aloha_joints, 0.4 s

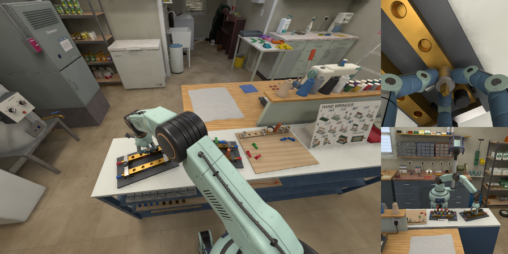R joints -39 54 62 -5 57 87, 495 409 64, 1 1 -100, 70 -72 0, 17, tips 0 -17 145, 15 9 144, -14 8 144. Torso joints 285. Base. Head -6 47. Camera 51 202 715, 68 -7 -73, -11 -99 0
[-0.673, 0.944, 1.086, -0.091, 0.997, 1.519, 0.12, 0.000, -0.017, 0.145, 0.015, 0.009, 0.144, -0.014, 0.008, 0.144, 0.285, 0.000, 0.000, 0.000, -0.106, 0.821]

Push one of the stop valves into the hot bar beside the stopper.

[-0.670, 0.976, 1.070, -0.092, 0.983, 1.519, 0.15, 0.000, 0.011, 0.127, -0.019, -0.012, 0.114, 0.020, -0.012, 0.114, 0.284, 0.000, 0.000, 0.000, -0.108, 0.821]
